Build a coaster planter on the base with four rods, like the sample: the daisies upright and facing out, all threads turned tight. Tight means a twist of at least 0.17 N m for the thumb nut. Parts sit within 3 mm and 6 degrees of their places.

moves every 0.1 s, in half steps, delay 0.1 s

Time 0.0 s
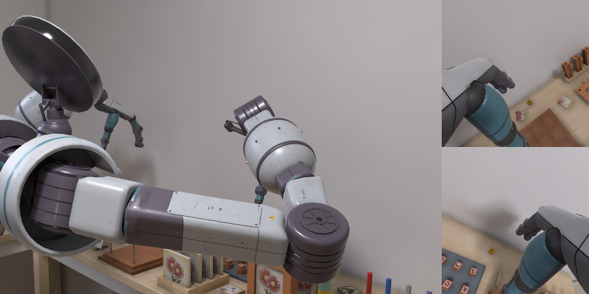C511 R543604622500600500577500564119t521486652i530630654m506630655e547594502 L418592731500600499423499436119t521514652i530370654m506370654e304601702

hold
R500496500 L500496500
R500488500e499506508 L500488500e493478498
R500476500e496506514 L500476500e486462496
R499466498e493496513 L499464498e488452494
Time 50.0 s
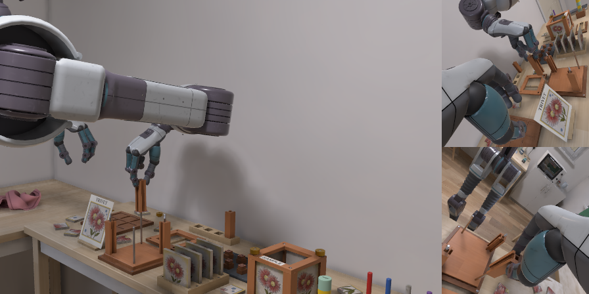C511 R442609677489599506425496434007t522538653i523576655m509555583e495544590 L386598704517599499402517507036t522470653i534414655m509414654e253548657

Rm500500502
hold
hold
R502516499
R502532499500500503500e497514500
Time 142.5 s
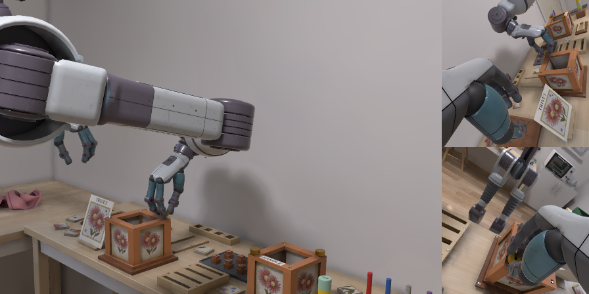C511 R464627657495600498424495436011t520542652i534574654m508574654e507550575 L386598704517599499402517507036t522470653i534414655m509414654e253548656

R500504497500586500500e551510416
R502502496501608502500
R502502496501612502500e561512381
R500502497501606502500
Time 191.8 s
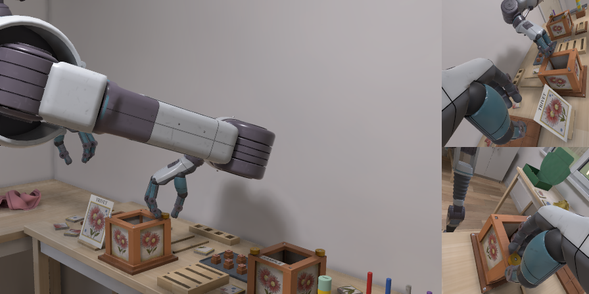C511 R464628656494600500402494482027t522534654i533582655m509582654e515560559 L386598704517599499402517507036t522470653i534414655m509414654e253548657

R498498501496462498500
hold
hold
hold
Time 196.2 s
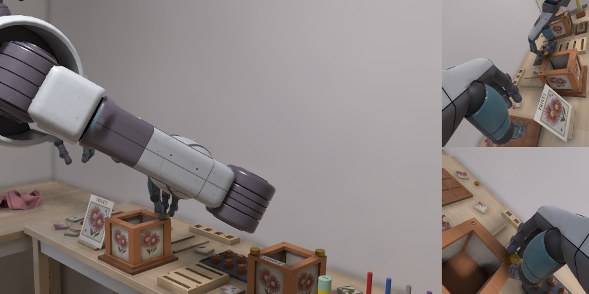C511 R463628656502600505544494590017t518539653i534574654m509579654e514582534 L386598704517599499402517507036t522470653i534414655m509414654e253548657

R504500499497446500500t500500499i500503500m500503500e532454472
R504500499497420500500t500498499i500504500m500504500
R506500498498412501500i500503500
R504500499500420503500t500498499m500501500e537424492
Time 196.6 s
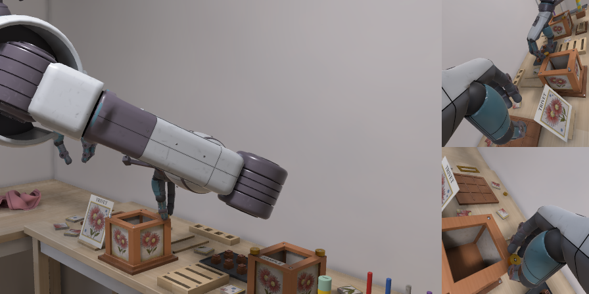C511 R463628656502600504501496600022t518538652i534578654m509582654e520573529 L386598704517599499402517507036t522470653i534414655m509414654e253548657

R503498500500428503500t501498500
R503498500500432503500t502498501i500502501e523422523
R504500502500434503500t503498501
R507498502498438501500i499503501
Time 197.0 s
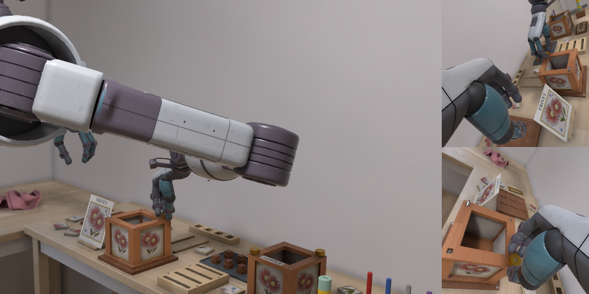C511 R463628656499600505451495587025t519535652i534579654m509582654e526558530 L386598704517599499402517507036t522470653i534414655m509414654e253548657

R503500500498440501500t502499501
R501498502498434501500e473554534
R500500503497424502500e455590546
R498504501497418502500
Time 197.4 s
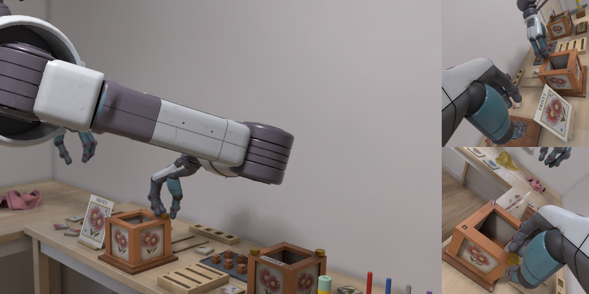C511 R464628656497600503417495556027t521534653i533581655m509582654e524559536 L386598704517599499402517507036t522470653i534414655m509414654e253548657

R500500503498442501500
R500496503500474500500
hold
hold
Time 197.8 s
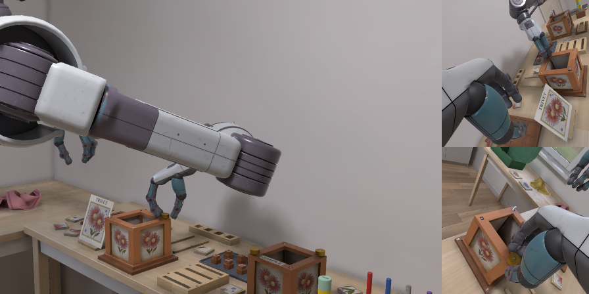C511 R464628657495600502403495525027t521534653i533581655m509582654e518567545 L386598704517599498402517507036t522470653i534414655m509414654e253548657

hold
hold
hold
R500500500
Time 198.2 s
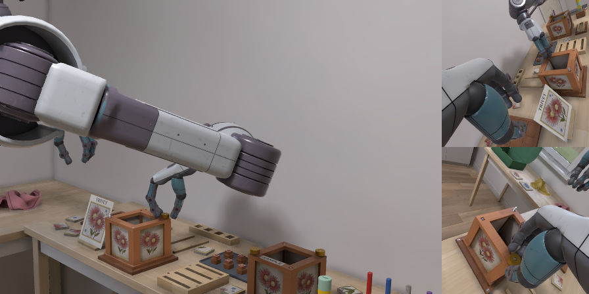C511 R464628656495600502403495525027t521534653i533581655m509582654e518567545 L386598704517599499402517507036t522470653i534414655m509414654e253548656

hold
hold
R502500499t500504500i500497500m500497500
R504500499t500506500i500495500m500494500
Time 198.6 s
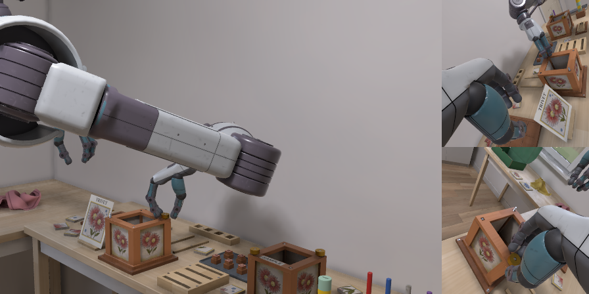C511 R464628656495600502403495525027t521534653i533581655m509582654e518566545 L386598704517599499402517507036t522470653i534414655m509414654e253548657

Ri500495500m500491500
Rt500505500i500494500m499500500
Rt500505500i500500499
R502500499499502498500t500502500m500502499
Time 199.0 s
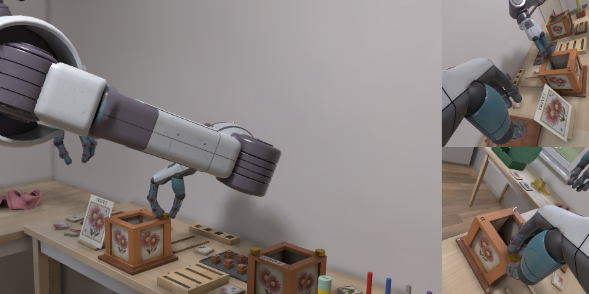C511 R464628656495600502403495525017t521540654i534577655m509578655e518567545 L386598704517599499402517507036t522470653i534414655m509414654e253548656

Rt501511497i499493498m500491498
R500500500500502500500t502519493i498486497m500486496
Rt503523491i498484496m499484494
R502500499500504500500t503526490i498485495m499484494
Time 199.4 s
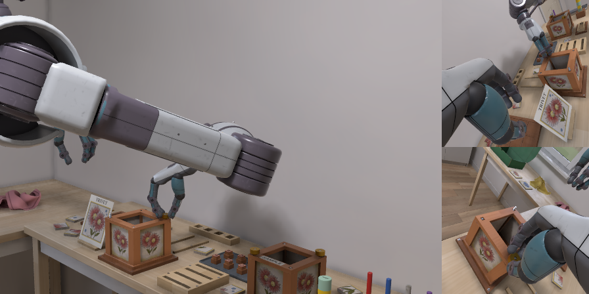C511 R464628656495600501404495526013t521543653i534575655m509577655e518566545 L386598704517599499402517507036t522470653i534414655m509414654e253548657

R502500499500512500500t504528488i497485494m499484493
R502500499500520500500t504529488i497485494
R502500499500528500500t505530487m499484492
R500500497500536500500t505529488
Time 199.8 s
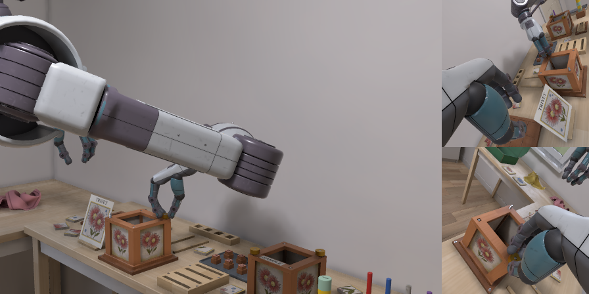C511 R464628656495600502407495536012t520543653i534574654m509577655e519567543 L386598704517599499402517507036t522470653i534414655m509414654e253548657

R499500498501540502500
R499500498501540502500
R500500500500538500500
R500500500502538499500
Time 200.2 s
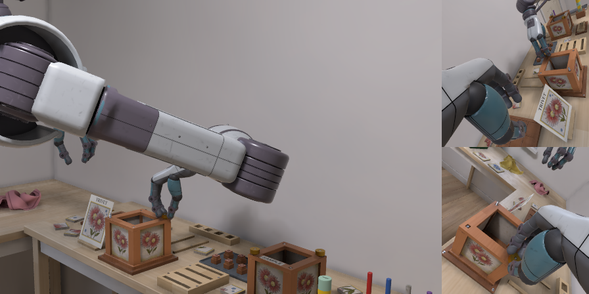C511 R464628656496600503420495560012t519543652i534574654m509577654e521567536 L386598704517599499402517507036t522470653i534414655m509414654e253548657

R500500500502540499500t507528489
R500500500501540502500
R500500500501540502500
R500500500500540500500
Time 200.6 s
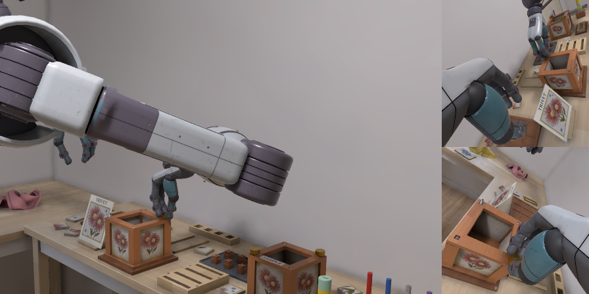C511 R464628656497600504441495580011t519543652i534573654m509577654e523567530 L386598704517599499402517507036t522470653i534414655m509414654e253548656

R500500500500540500500
R500500500502540499500t509528489
R500500500502540499500e494518489
R500500500500540500500
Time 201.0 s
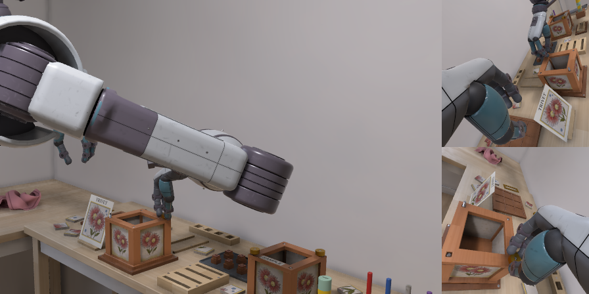C511 R463628655498600505466495594012t518543652i535573654m509577655e522570526 L386598704517599499402517507036t522470653i534414655m509414654e253548656

R501500502500540500500
R501500502500540500500t511528489i496487495m499482492
R501500502502540499500
R501500502502538499500
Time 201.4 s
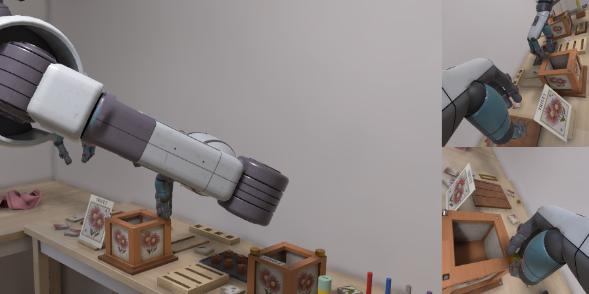C511 R463628655499600505493495600012t517543652i534573654m509578655e520575525 L386598704517599499402517507036t522470653i534414655m509414654e253548656

R501500502499526498500t513529489
hold
hold
hold
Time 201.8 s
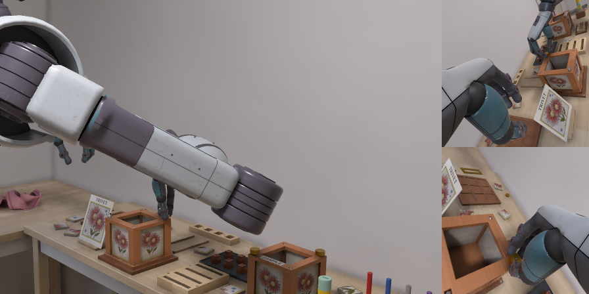C511 R463628655500600505507495600012t517543652i534573654m509578655e517580526 L386598704517599499402517507036t522470653i534414655m509414654e253548656

R504500502t511522492i498491497m499486494
R504500502500500500500t504508498i499497499m499495498
R504500502500498500500t500499500i500501500m500501500
R504500502500496500500
R504500502500488500500t501500500i500501500
R503502500500476500500t501500500i499501500m500501500
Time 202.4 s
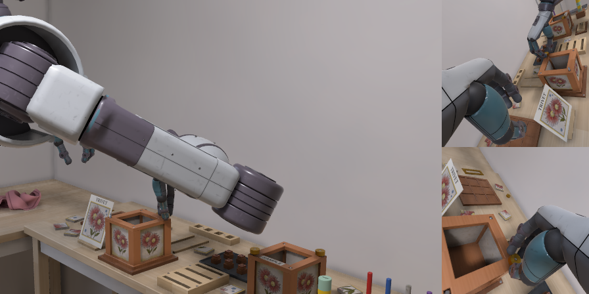C511 R463628656500600505505495600016t516540653i535574654m509579655e517580526 L386598704517599499402517507036t522470653i534414655m509414654e253548657

R503500500499454498500t501498500i499502500m500503500
R502500499497436500500t502494500i499506500m500505500
R503498500498428501500t503493500i499507500m500503500e528428516
R503500500500430503500t503496500i500506500m500501500e525428526
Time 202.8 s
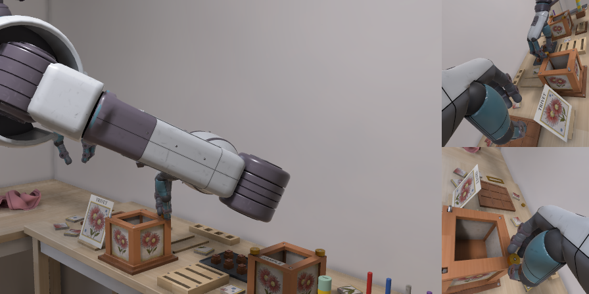C511 R463628656500600504475496597022t517538653i534578654m509582655e521572526 L386598704517599499402517507036t522470653i534414655m509414654e253548657

R504498502500434503500t502499500i500502500
R503500500498432501500m500499499
R501498502498430501500t501501500i500499500
R500498503500426503500e475518555
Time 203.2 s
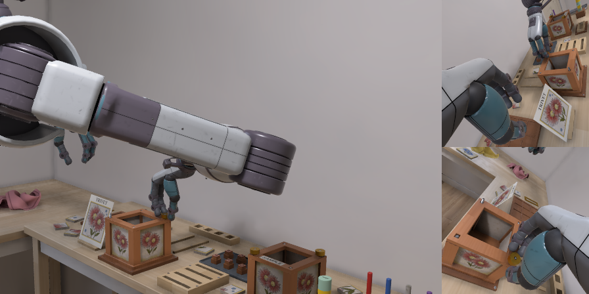C511 R464628656498600504432496573029t520533653i534583654m509583655e524562532 L386598704517599499402517507036t522470653i534414655m509414654e253548657

R498500504498418504500
R498500504498418501500
R497500502498448501500
R497498502498480501500
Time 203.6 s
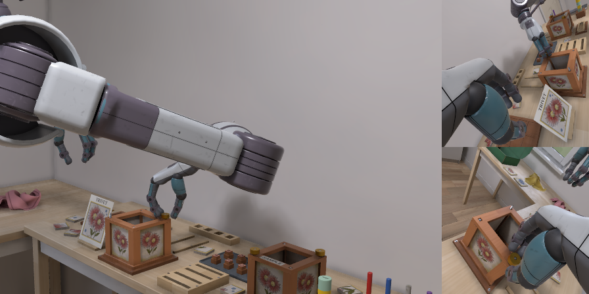C511 R464628656496600502403495525027t521534653i534582654m509582654e518565545 L386598704517599499402517507036t522470653i534414655m509414654e253548657

hold
hold
hold
Rt500499500i500501500
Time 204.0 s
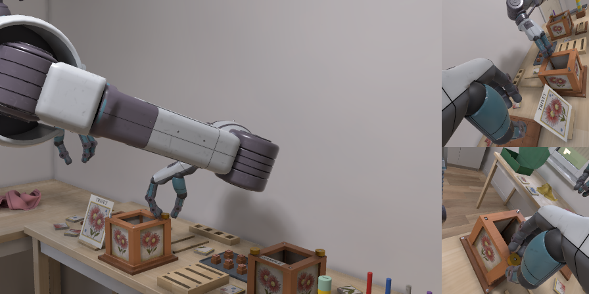C511 R464627656495600501402495517027t521534653i534582654m509582654e517565548 L386598704517599499402517507036t522470653i534414655m509414654e253548657

R501502502t500503500i500497500m500497500
R503504500t500506500i500494500m500493500
Rt501510500i500490500m500490500
Rt501501500i500501500m499500500
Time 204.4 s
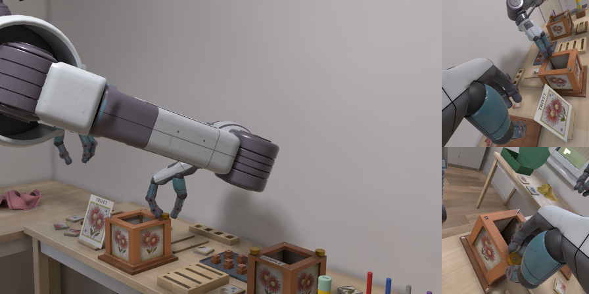C511 R464628656495600501402495517023t521536653i534580654m509579654e517565548 L386598704517599498402517507036t522470653i534414655m509414654e253548657

Rt501509496i499498498m499496497
Rt503522491i498492496m499490494
R502500499500502500500t503530488i498486495m499485493
Rt502525490i498488496m499487494
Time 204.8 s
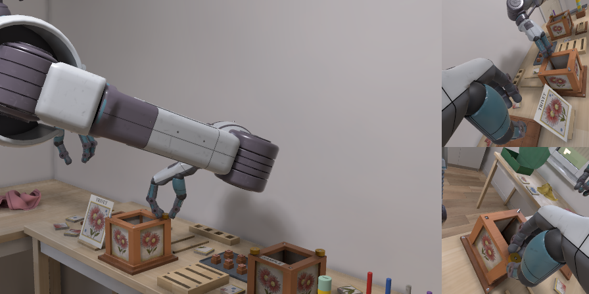C511 R464628656495600501402495517016t522541652i533577654m509578654e517565548 L386598704517599499402517507036t522470653i534414655m509414654e253548657

R500498500500502500500t501518494i499490497m499489496
R500498500500504500500t501520493i498489497m500488495
R499498498500510500500t501517494i499491497m500489496
R499498498500518500500t501519493i498490497
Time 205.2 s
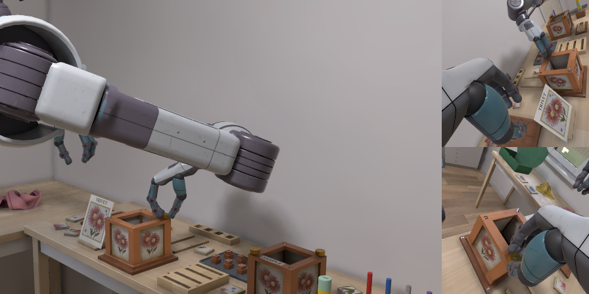C511 R464628656495600501402495519013t522543651i534576653m508577653e517565548 L386598704517599499402517507036t522470653i534414655m509414654e253548657

R499498498500528500500t502523491i498489496m500488495
R499498498500536500500t502522492i498490497e517496464
R499498498500538500500t502517494i498492497m500490496
R499498498501538502500
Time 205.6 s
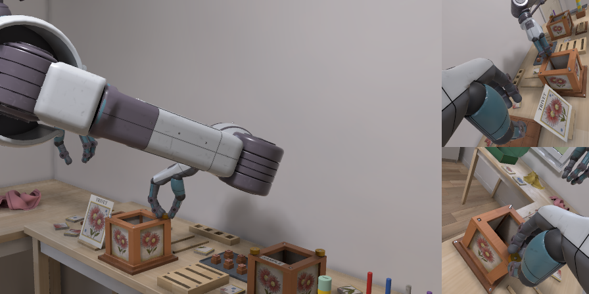C511 R464628656495600501407495537012t520543651i533575653m509577653e520565542 L386598704517599499402517507036t522470653i534414655m509414654e253548657

R500498500503540500500t505519494i498492498m499489496
R500498500502540499500t507523492i498491497m499487495
R500498500500538500500t509526490i498489496m499485493
R501498502501540502500t510527490i498488496m499484493e510490474
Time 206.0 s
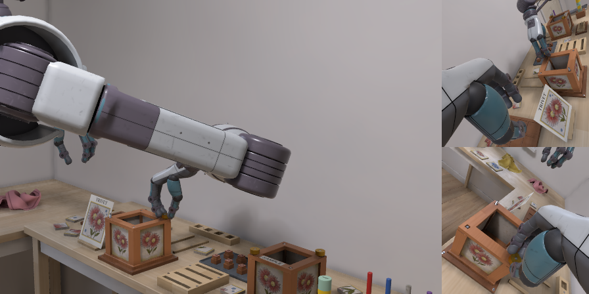C511 R464628655496600503422496562012t516543651i533574653m509578654e522565535 L386598704517599499402517507036t522470653i534414655m509414654e253548656

R501500502503540500500t511529489i498487496m499481492
R501500502502540499500t513529489
R501500502500540500500
R502500503500542500500t516530489m499480491
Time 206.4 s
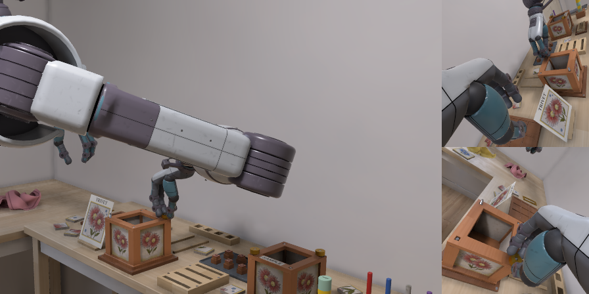C511 R463628655497600504442495581010t513544651i534571653m509578655e524563530 L386598704517599499402517507036t522470653i534414655m509414654e253548656

R504500502502542499500
R504502502502542499500t520530488m498479490
R504504502500542500500
R499512498500540500500t509521491m499486493
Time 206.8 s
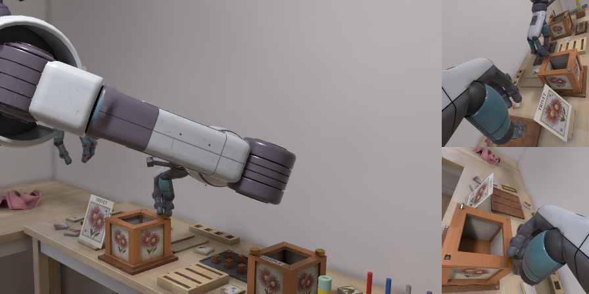C511 R463626656498600505467495594000t516551649i534569652m509575654e523566527 L386598704517599499402517507036t522470653i534414655m509414654e253548657

R499512498499540498500t509519492i498493497m500487494
R500512500499538498500
R502512499499526498500t510516493i498495497m500487494
Rt510515494i498496498m499488494
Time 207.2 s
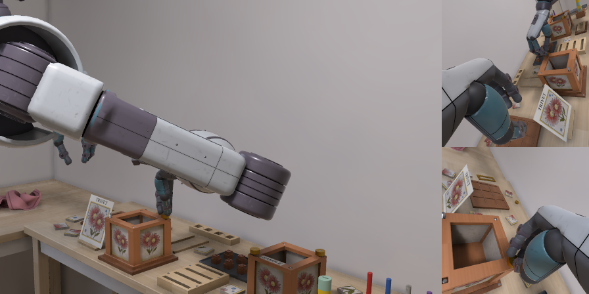C511 R463627656499600506494494600000t513552649i534567652m509575654e520574526 L386598704517599498402517507036t522470653i534414655m509414654e253548657

Rt511513495i498497499m499489495
Ri498497499
Rt511511496
R504512499t510504499i499502500m500494497
Rt508490503i501510502m500503499
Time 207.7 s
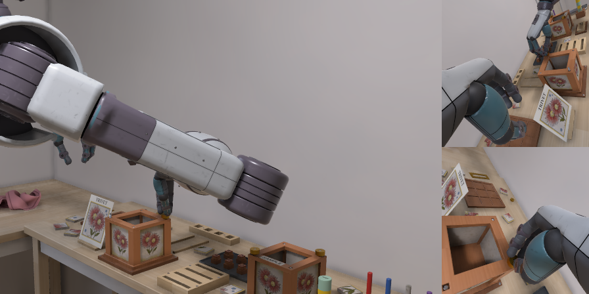C511 R463627656500600506499494600000t513552648i533568652m508575654e520575526 L386598704517599499402517507036t522470653i534414655m509414654e253548657

Rt506480505i501516503m501509501
Rt507478505i501516503m500511502
Rt508475505i500511502m500508502
Rt507479503i500503500
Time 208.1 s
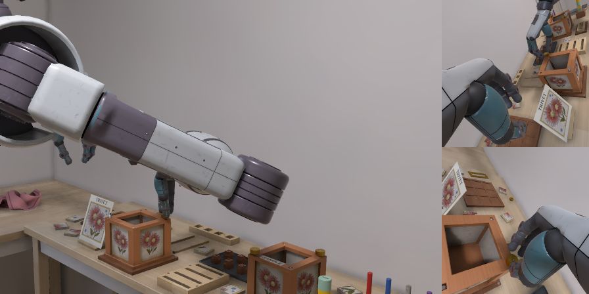C511 R463627656500600505499495600026t519537652i534584655m509584654e520575526 L386598704517599498402517507036t522470653i534414655m509414654e253548657

Rt502495501
R500496500t499503500i500499500e504490502
R499478498
R498452501
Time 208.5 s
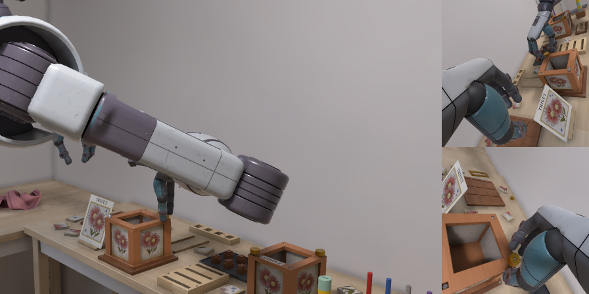C511 R463628656500600505499495600038t523527654i534585654m509585655e520575526 L386598704517599499402517507036t522470653i534414655m509414654e253548656

R497426502t499502500
R496414501500498500500
R498418501e516456510
R500438500500500500500e512462509
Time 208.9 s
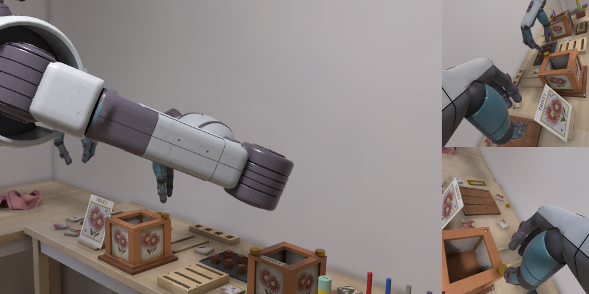C511 R463613656500600506499494600034t522531654i534585655m509585655e522569528 L386598704517599499402517507036t522470653i534414655m509414654e253548656

R500466500
hold
hold
hold
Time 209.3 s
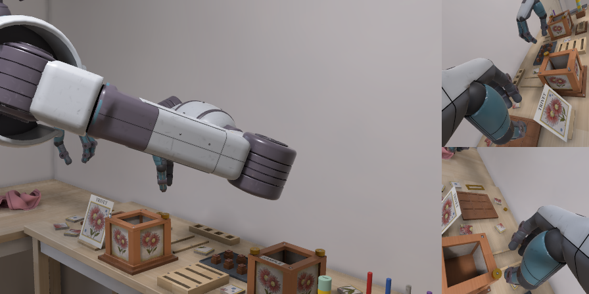C511 R462605656500600506499494600033t521531654i534585655m509585655e524564529 L386598704517599499402517507036t522470653i534414655m509414654e253548657

B500500501
R500500500 B500503509
B501509524
B501516541
B501521555
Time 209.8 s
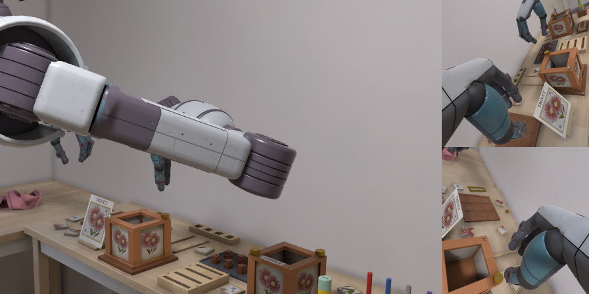C511 R459605659500600506496494600033t521531654i534585655m509585655e523564535 L381598705517599499401517504036t522470653i534414655m509414654e249548654

B501525565
B501526568
B501525566
B501522559
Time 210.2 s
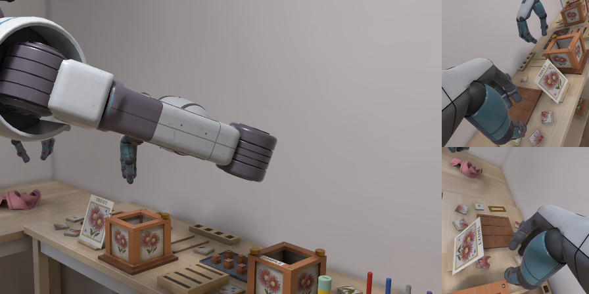C511 R429605680499600505478494597033t521531654i534585655m509585655e516564569 L345598711517599502402517486036t522470653i534414655m509414654e225548636

B501518548
B501513533
B500506516
hold
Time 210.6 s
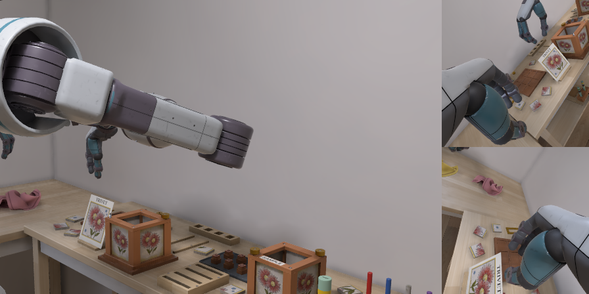C511 R404605692499600505464495593033t521531654i534585655m509585655e506563596 L315598711517598505406518472036t522470653i534414655m509414654e208548619

hold
hold
hold
hold
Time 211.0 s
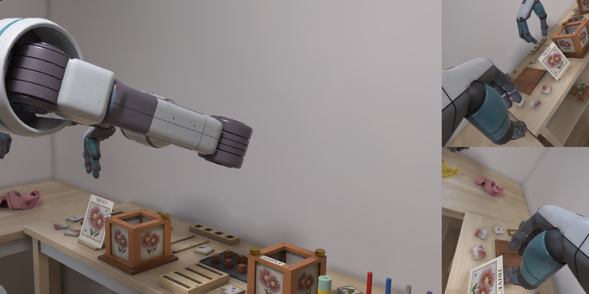C511 R404605692498600506463494593033t521531654i534585655m509585655e506563596 L315598710516599505406517472036t522470653i534414655m509414654e207548618

hold
hold
hold
R511510514 L523500500500504500500e502478522
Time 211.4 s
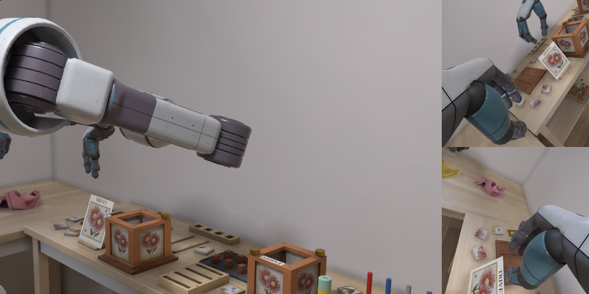C511 R403605693498600505463494593033t521531654i534585655m509585655e505564596 L314598710516599505406517472036t522470653i534414655m509414654e207548618

R520522532500498500500 L548500503500508500500e507452551
R533538555499496498500 L582502507500514500500
R545548574500496497500 L607504507500518500500
R551556584500496497500 L625504506500520500500
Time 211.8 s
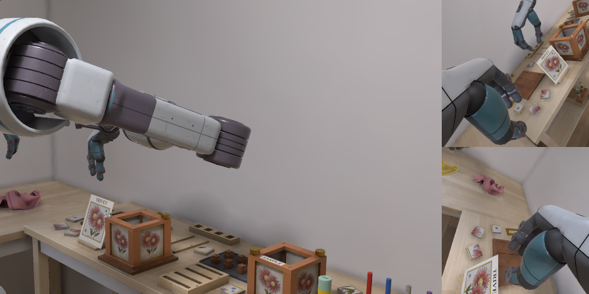C511 R407609699499600505462495592033t521531654i534585655m509585655e505564597 L324598710517599504404517477037t522470653i534414655m509414654e209539628

R557558588500494497500e483504524 L629502505500520500500
R557556588502494499500e480500526 L629502505499522498500
R554556588502494499500e475504530 L628502504499522498500
R554556588503496498500e469508535 L622502506502520499500
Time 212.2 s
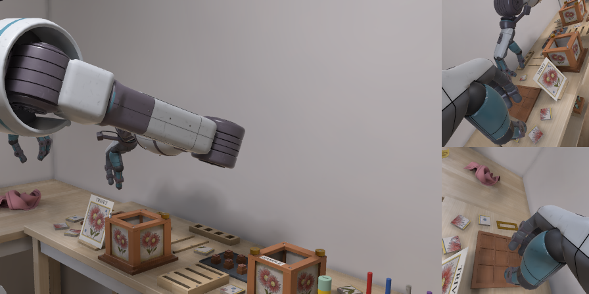C511 R418622717500600504458496591033t521531654i534585655m509585655e501565602 L351599712516599500402516492037t522470653i534413655m509414654e222522656

R552558586502496496500e463510537 L613504505502518499500
R555556586502496496500e458510541 L591502505500514497500e577482569
R554556588502494499500e450510547 L564500503500510497500e550506544
R552560586502494499500 L530502499e523512520
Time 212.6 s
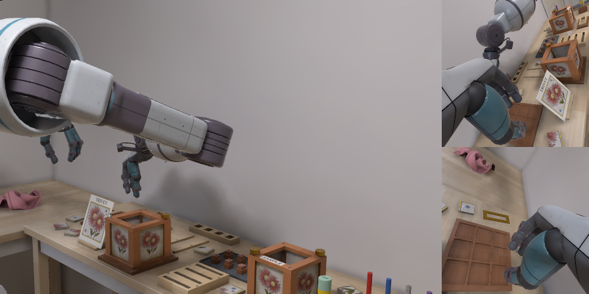C511 R428632733502600504455497589033t521531654i534585655m509585655e493566611 L372600712516599498401516504037t522470653i534413655m509414654e242511677

R551556587502496496500 L508498501502502499500e508506507
R548550584503496495500
R545550577502496496500
R540540563502496496500
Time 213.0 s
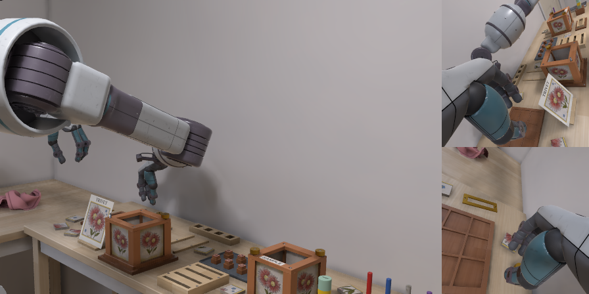C511 R441646754503600504451498587033t521531654i534585655m509585655e478569622 L378600713516599498402516508037t522470653i534413655m509414654e246512680

R527528545
R513518523
hold
hold
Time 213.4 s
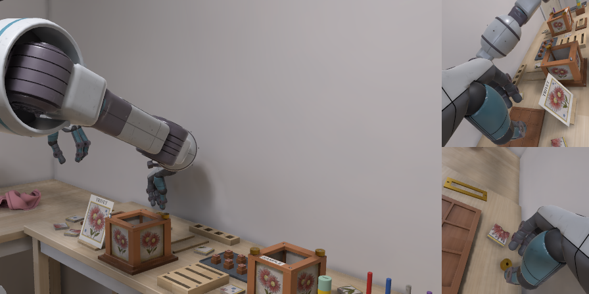C511 R447652764504600505449498586033t521531654i534585655m509585655e463570632 L378600713517599498402517508037t522470653i534413655m509414654e246512680

hold
R500516500
R501530502
R498536501
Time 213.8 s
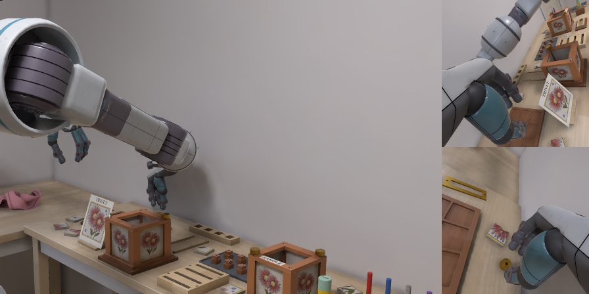C511 R448653764505600505449498586033t521531654i534585655m509585655e462570632 L379600713517599498402517508037t522470653i534413655m509414654e245512680

R498528501
R500522500
R500520500
R500512500 L502500499
